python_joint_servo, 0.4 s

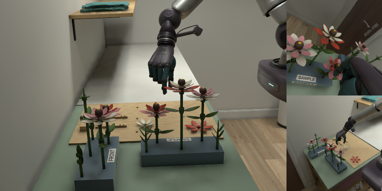R joints 45 39 51 107 14 37 -82, 493 76 204, -3 4 -100, 36 93 2, 33, tips 15 14 124, 15 80 125, 6 44 74, -10 40 66, -21 39 60. Torso joints 712. Base. Camera 572 1075 532, 0 -94 -33, -100 1 -4
arm.servo_j([0.781, 0.678, 0.882, 1.862, 0.240, 0.638, -1.435])
arm.gripper.move(0.033)
arm.move_thumb(0.015, 0.014, 0.124)
arm.move_index(0.015, 0.080, 0.125)
arm.move_middle(0.006, 0.044, 0.074)
arm.move_ring(-0.010, 0.040, 0.066)
arm.move_little(-0.021, 0.039, 0.060)
torso.move(0.712)
base.move(0.000, 0.000, 0.000)

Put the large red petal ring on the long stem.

arm.servo_j([0.957, 0.833, 0.833, 2.039, 0.119, 0.565, -1.704])
arm.move_middle(0.006, 0.043, 0.073)
arm.move_ring(-0.010, 0.041, 0.066)
arm.move_little(-0.021, 0.039, 0.059)
